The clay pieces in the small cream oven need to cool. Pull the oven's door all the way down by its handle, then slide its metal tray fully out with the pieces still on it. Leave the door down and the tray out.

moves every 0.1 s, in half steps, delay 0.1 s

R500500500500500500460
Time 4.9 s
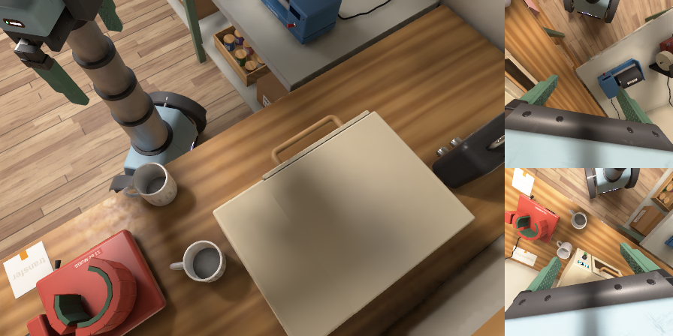C568 R449582321499600500519501598110e377524297 L501592412500600501519499598110e472553479

R494508489503498495460
R482522473507496486460
R470538457512494479460
R464546448514492472467
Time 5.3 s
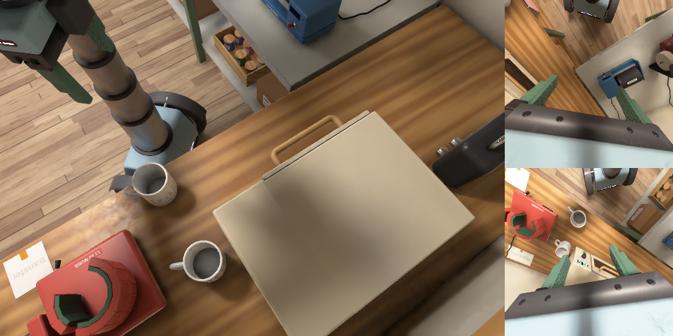C568 R446585317506600503517496598066e373529293 L501592413500600501519499598110e472553479

R474544456513492475500
R489534476509492484500
R495526485506496489500e485582479
R498522490504496491500
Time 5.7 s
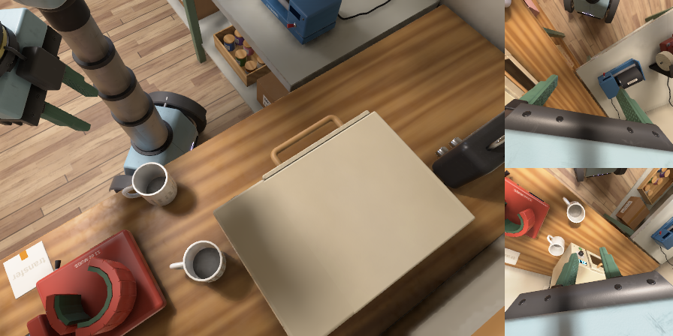C568 R442593309521597513510484598040e360554281 L501592412500600501519499598110e472553479

R498522490504494491500e484544493
R501530485506492489500e466506505
R513548485508490482500e458484513
R530566489507486478500e473494508
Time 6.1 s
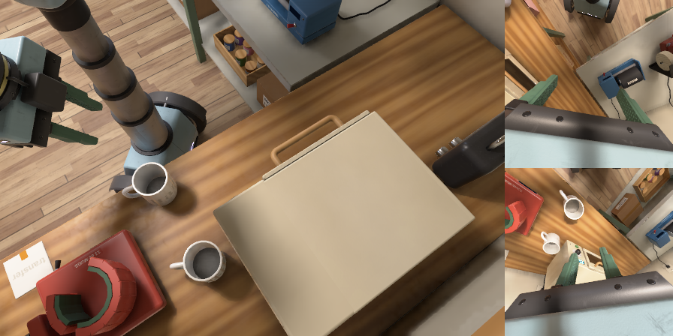C568 R442599306529594519504479598040e356564279 L501592412500600501519499598110e472553479

R553570499504484481500
R574564511501482485500
R586558520496482491500
R592548527491484496500
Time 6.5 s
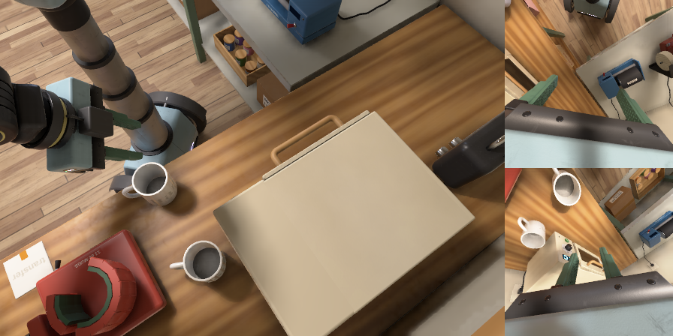C568 R454613306538589526489477597040e359570278 L501592412500600501519499598110e472553479

R593540531486486501500
R594534535480486504500
R592532537477488505500
R590528538475488506500
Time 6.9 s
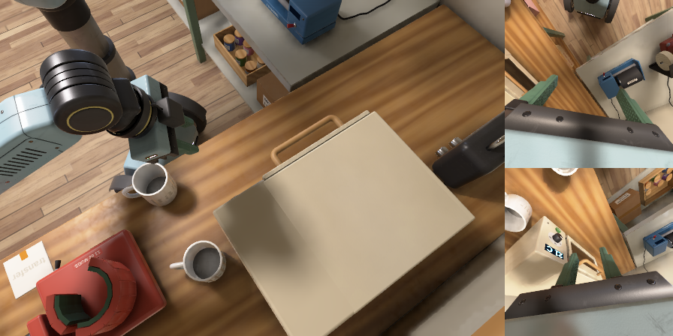C568 R474622313535592520477487597040e386597279 L501592412500600501519499598110e472553479

R586526537471488506500
R583524535469488507500e607502550
R579522534467488507500e594478545
R575518533466490505500e585456541
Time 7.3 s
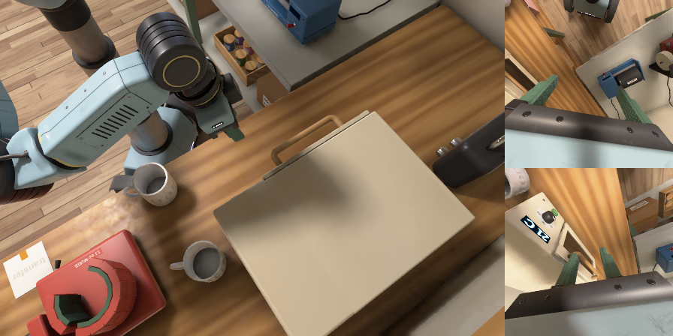C568 R492628321529596504468506595040e411602290 L501592412500600501519499598110e472553479

R568516532466490503500e577458545
R566514529466488501500e572460550
R561512528466488501500e564454550
R557508527466490501500e560444552
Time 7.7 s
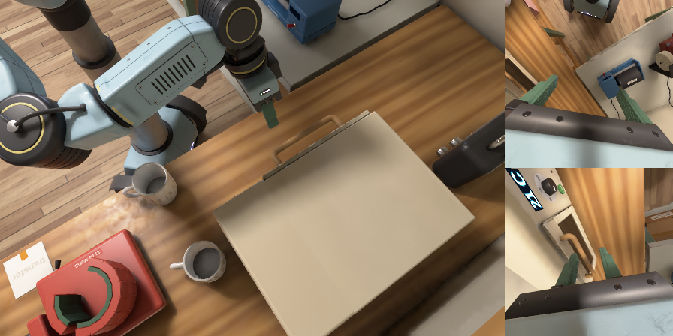C568 R507632328527595483460528587040e428594300 L501592412500600501519499598110e472553479

R555508525465490499500e558448559
R547506520467490499500e547452555
R538504516471492498500e538466551
R527500511479494498500e525480538
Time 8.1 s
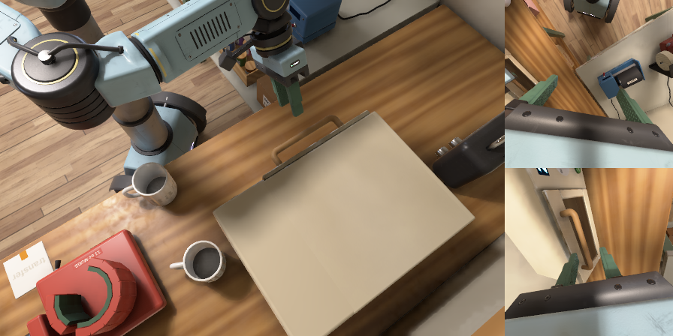C568 R518634333529588462453548575040e440583313 L501592412500600501519499598110e472553479

R513498505489496498500e515486521
hold
R500500500500500500500
hold
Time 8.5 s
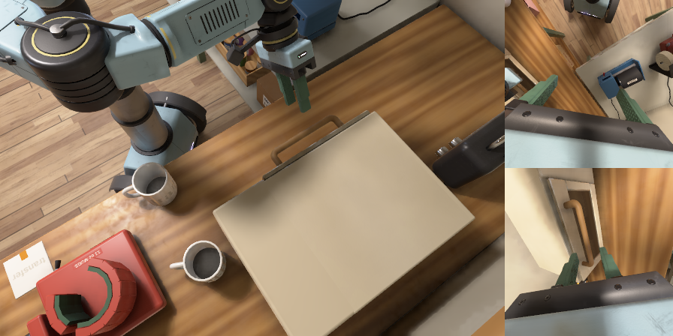C568 R521634334530585456452553570040e443580318 L501592412500600501519499598110e472553479

hold
R506526478500502500496
R509554457500504500500e494508493
R515564454e503502503
R517554466e509494512
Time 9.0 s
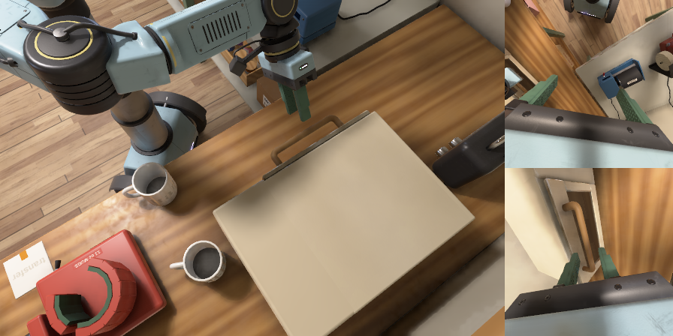C568 R522639330529585456453553571036e443581318 L501592413500600501519499598110e472553479

R514540481e507492513
R509526486500500500474e504496509
R503514495e504494507
R500504500500500498500e500498500
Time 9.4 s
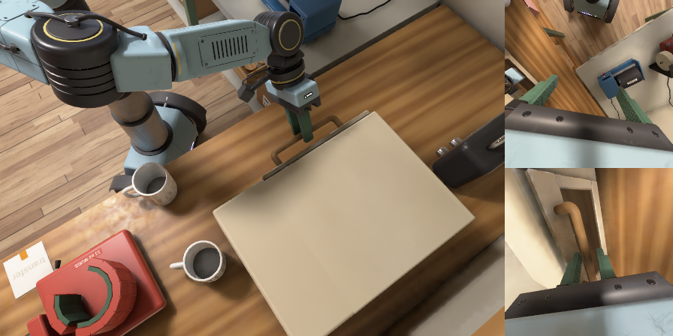C568 R525649325529585455453553571022e444580320 L501592413500600501519499598110e472553479

R497504505e497502497
hold
R497504503500500500496
hold
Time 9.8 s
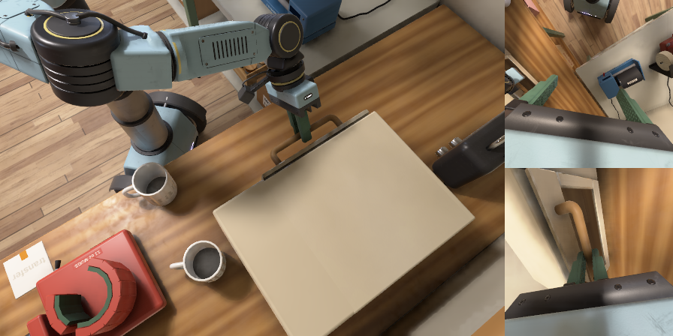C568 R525649325530584455454554570014e444580320 L501592412500600501519499598110e472553479

hold
R491508514495500497500
R482516529490500494500
R473526545486500491500
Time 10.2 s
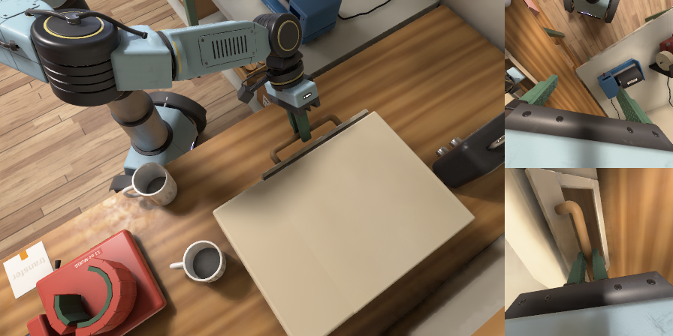C568 R524649325531583453455556569014e445580320 L501592412500600501519499598110e472553479

R466536552483500487500
R465550557478500484500
R465562557476500483500
R468572552473500481500
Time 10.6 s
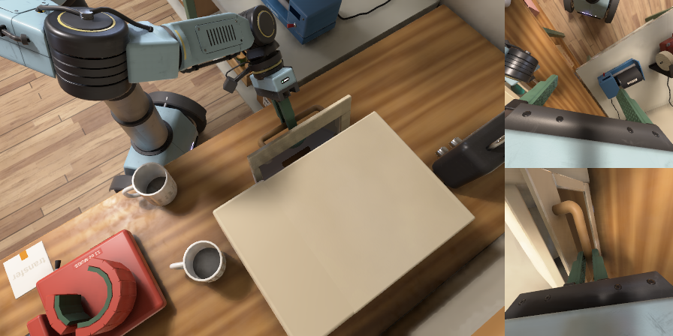C568 R518655335538572442460570560014e446582325 L500592412500600501519499598110e472553479

R475576544473500481500
R481578535476500483500
R487574527478500484500
R494564518483498485500
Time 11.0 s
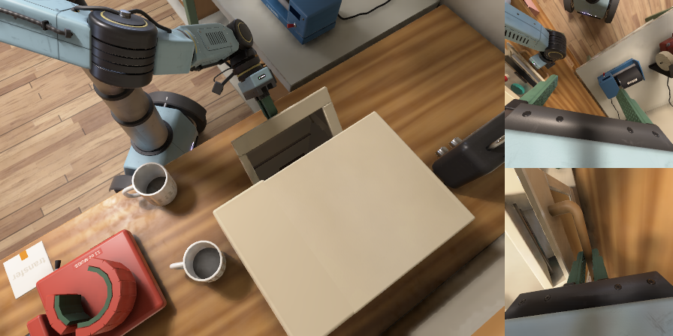C568 R511671344546553429470585544014e449596338 L500592412500600501519499598110e472553479

R499556513485498487500
R500542510490500490500
R502528508494498493515
R499512513499498496506
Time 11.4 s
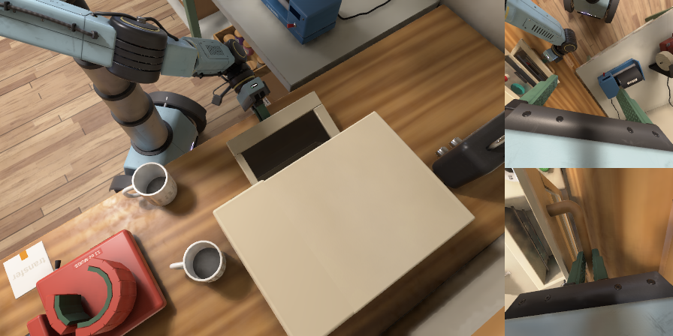C568 R510683345550539422478592532014e447609350 L500592412500600501519499598110e472553479

R493500516
R483488526
R475480536500500500504
R475474538
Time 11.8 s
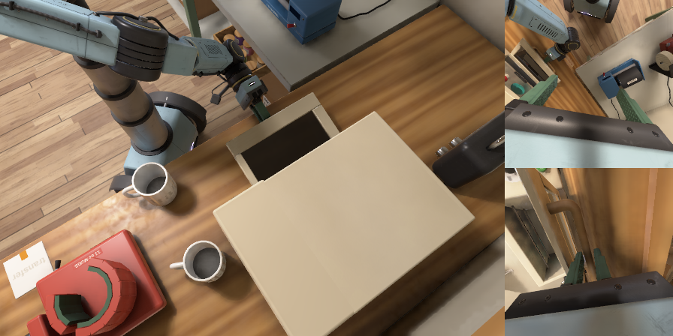C568 R509683349551538423479593531020e447610352 L501592412500600501519499598110e472553479

R482470529500500500516
R497460505
R510456481
R523470462e503480469
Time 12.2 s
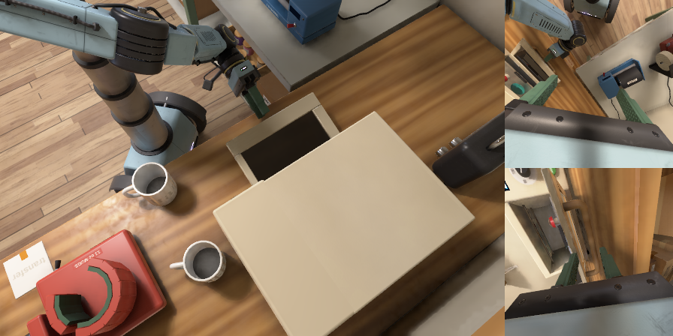C568 R505676355551538423479593531040e449605351 L501592412500600501519499598110e472553479

R529492455
R529510453
R525520462
R514532479
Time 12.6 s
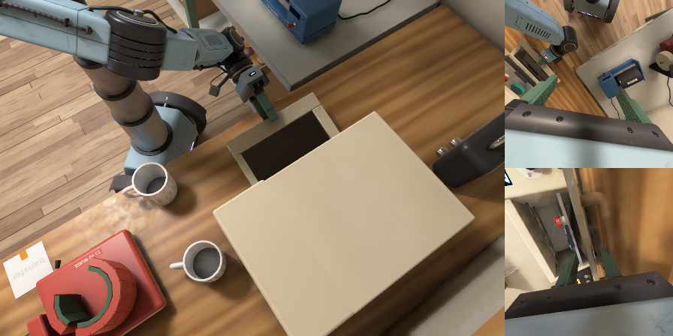C568 R511673346551538423479593531040e449602346 L501592412500600501519499598110e472553479

R505536495
R502532500
R502524500
hold
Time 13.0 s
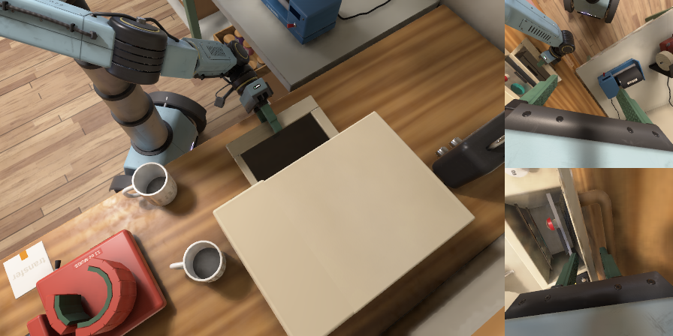C568 R512680343551537422479593531040e447607348 L501592412500600501519499598110e472553479

hold
hold
R488492519
R475478538
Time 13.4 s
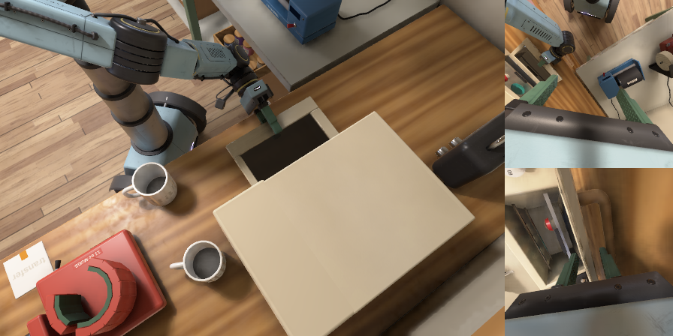C568 R513681343551537422479593531040e447608349 L501592412500600501519499598110e472553479

R468468550
R470460541
R487452517504502501500
R508446488510502506500
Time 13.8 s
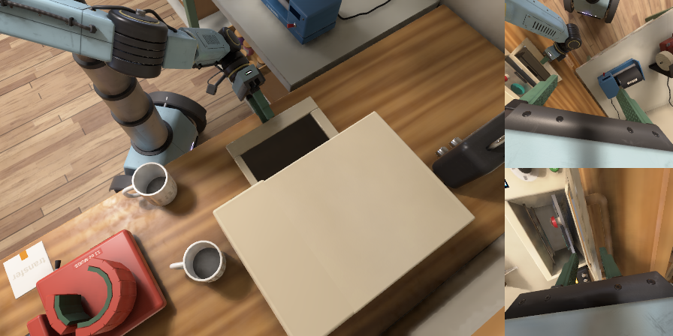C568 R507675352551538423479593531040e449603349 L501592413500600501519499598110e472553479

R526454460517500513500
R536470439524500517500e495456428
R547486424527500519500
R555498414526500517500
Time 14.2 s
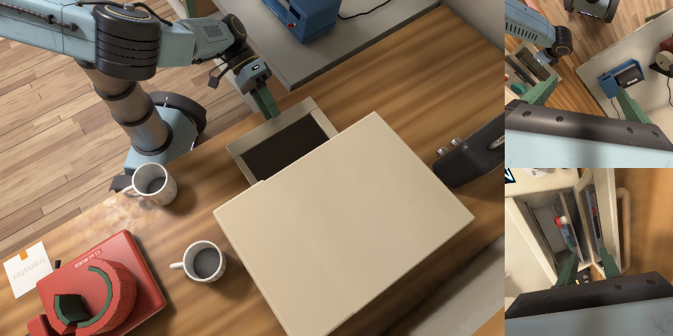C568 R511666345547551428472586542040e450593338 L501592412500600501519499598110e472553479

R557504412521500514500
R554508417517500511500
R551510423510500506500
R546512429505500503496
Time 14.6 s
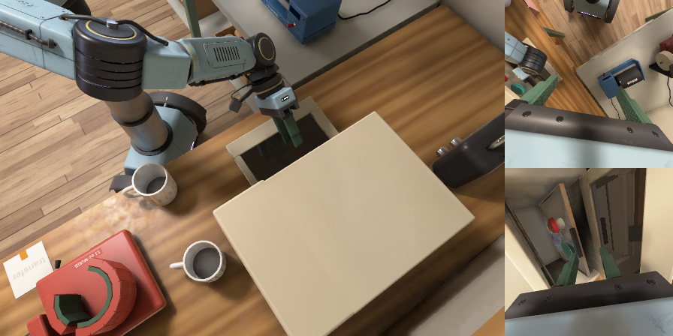C568 R523666327541567438463574556040e447590328 L501592412500600501519499598110e472553479

R536520447
R523526466
R514524481
R508516488500498498474
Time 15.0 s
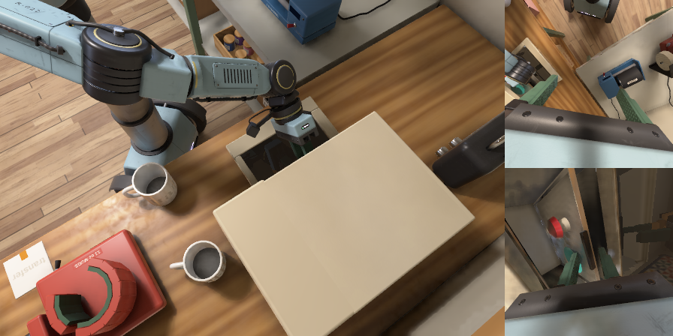C568 R531670315540569439462573558036e447596331 L501592412500600501519499598110e472553479

R502510498
R498504502498500500500
hold
hold
